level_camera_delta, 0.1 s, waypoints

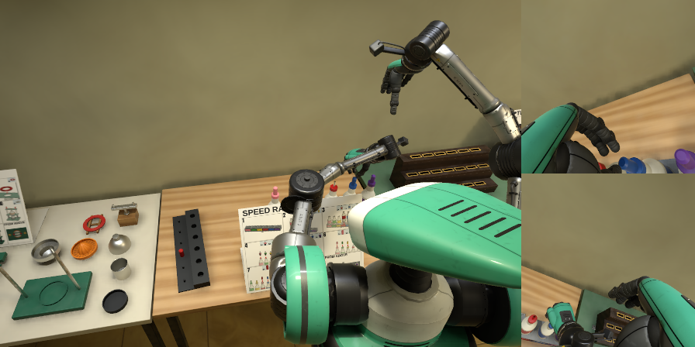R 351 443 814, 0 100 0, 10 0 99, 96, tips 15 -12 123, 21 106 124, 4 106 125, -13 107 122, -28 104 102. L 348 806 924, -3 100 3, 53 4 -85, 14, tips 13 -31 124, 23 -58 125, 6 -62 125, -10 -43 56, -22 -42 51. Base. Camera 1049, 0 66 75, 100 0 0

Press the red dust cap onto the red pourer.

R500500501500499500500 L444482514500480500513t501506500i500490500m500494500r500502508l501502507 B500501500
